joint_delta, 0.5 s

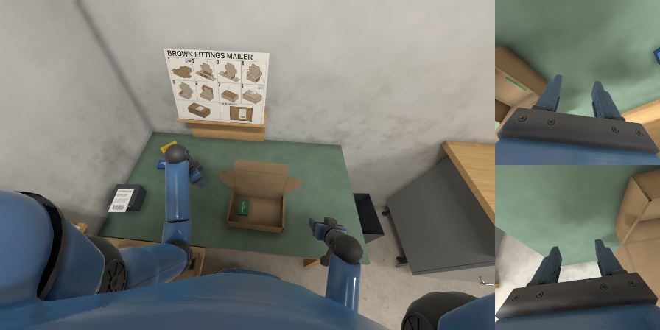R joints 9 -31 134 6 -68 -10, 372 -240 146, 58 1 -82, -1 100 0, 60. L joints 13 8 109 7 -109 -57, 489 284 156, 15 -8 -99, 73 69 6, 53. Torso joints 760. Base. Head 8 55. Camera 102 10 876, 57 8 -82, 14 -99 0

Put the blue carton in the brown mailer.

R499500500499500501500 L614619268456543093500 B500500500 E500500
